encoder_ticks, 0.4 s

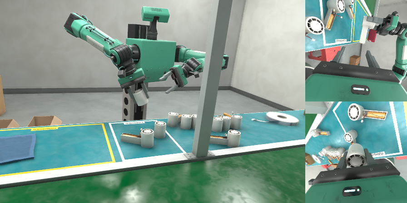R joints -30 118 16 94 136 -55 40, 593 -475 171, 25 37 -90, -56 -70 -44, 50. L joints 89 5 -90 85 -63 31 -133, 535 -281 198, -10 -88 -47, -24 -43 87, 66. Torso joints 496. Camera 1347 -1038 449, -73 61 -30, 62 78 7
1704,3390,2232,3113,3596,1421,2500,50,3065,2103,1021,3018,1334,2406,532,66,496

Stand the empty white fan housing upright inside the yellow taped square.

1822,3356,2082,3074,3540,1366,2576,47,3065,2108,1024,3021,1336,2410,530,66,495
